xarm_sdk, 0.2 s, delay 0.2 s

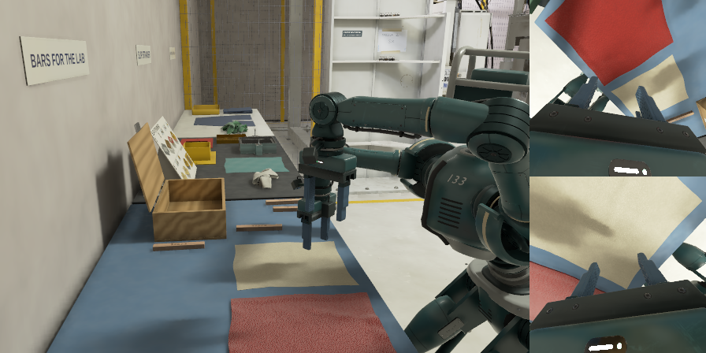R 427 -52 82, 0 -1 -100, -73 -68 1, 68. L 458 160 246, 0 0 -100, 65 -76 1, 68. Base. Camera 663 1001 563, -9 -96 -28, -100 10 0
right.set_servo_cartesian([427.3, -52.1, 82.4, 179.6, -0.6, -47.3])
right.set_gripper_position(527)
left.set_servo_cartesian([457.5, 159.9, 245.8, 179.7, 0.0, 40.9])
left.set_gripper_position(529)
base.move(0.0, 0.0, 0.0)

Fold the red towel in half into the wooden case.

right.set_servo_cartesian([458.6, 10.8, 74.7, 180.0, -0.4, -63.0])
right.set_gripper_position(426)
left.set_servo_cartesian([475.6, 236.0, 180.2, 179.6, 0.2, 58.3])
left.set_gripper_position(421)
base.move(-0.2, 0.0, 0.0)
